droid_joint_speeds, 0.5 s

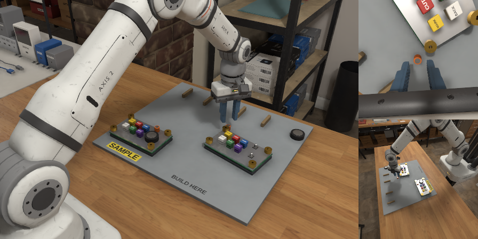R joints 1 48 83 0 49 123, 688 -13 912, 0 0 -100, -84 55 -1, 29. Torso joints 539. Base. Camera -94 -450 1508, 64 52 -57, 63 -78 0

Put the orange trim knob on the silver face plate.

[0.00, 0.04, -0.01, 0.00, -0.03, 0.00, 0.74, 0.000, 0.000, 0.000, 0.000]
